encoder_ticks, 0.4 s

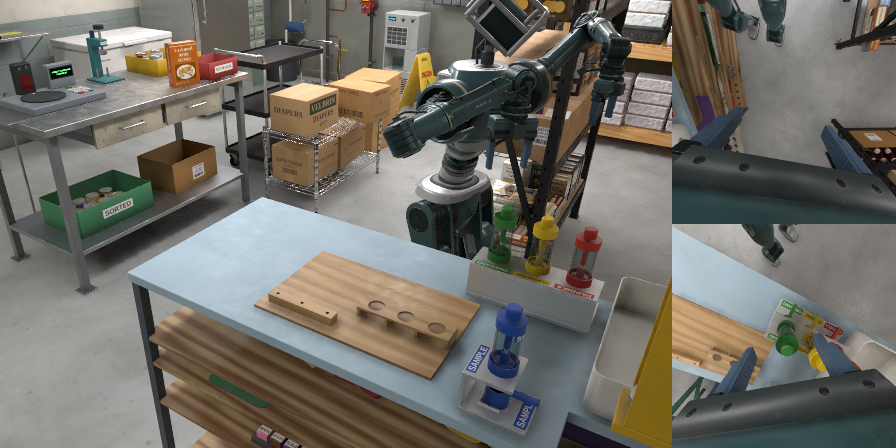R joints 97 73 -64 129 113 -114 97, 305 -294 342, 1 -1 -100, 59 81 0, 80. L joints -15 124 40 129 -52 84 -126, 304 246 351, 0 0 -100, -1 100 0, 110. Torso joints 485. Base. Camera 963 -1516 861, -64 61 -47, 69 73 1
3155,2881,1316,3512,3329,755,3150,80,1878,3460,2503,3515,1462,3009,616,110,485,0,0,2048

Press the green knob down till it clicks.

done
